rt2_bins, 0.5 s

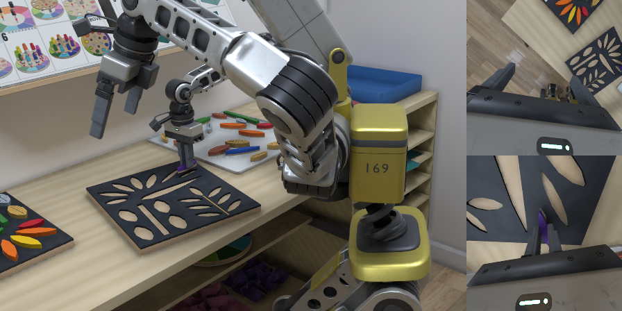R 451 -240 57, 0 0 -100, 88 -48 0, 15. L 365 319 386, 40 -2 -91, -5 -100 0, 110. Base. Camera -46 1120 668, 24 -89 -38, -97 -23 -7

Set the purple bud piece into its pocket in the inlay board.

0 127 128 116 128 128 128 237 128 128 128 128 128 128 0 128 128 128
